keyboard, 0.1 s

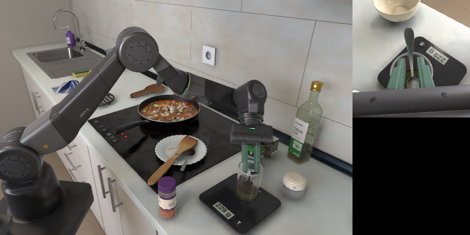R 199 460 560, -11 64 -76, -99 0 14, 18. Camera 573, 0 47 88, 100 1 0

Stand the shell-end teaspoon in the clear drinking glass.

-
